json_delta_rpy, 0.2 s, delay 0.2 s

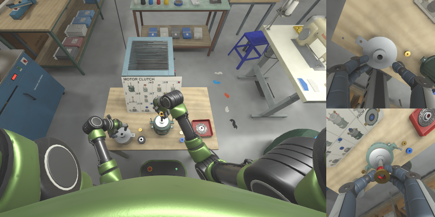R 431 11 978, -5 -2 -100, -57 -82 4, 14, tips 0 -16 145, 12 14 146, -12 15 146. L 348 281 879, -1 -1 -100, 50 -86 0, 52, tips 0 35 146, 12 -34 146, -12 -34 147. Base. Head 0 63. Camera 95 1 1714, 45 0 -89, 0 -100 0

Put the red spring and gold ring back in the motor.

{"right": {"position": {"x": 0.1, "y": 0.4, "z": 0.2}, "grip": 0.00}}
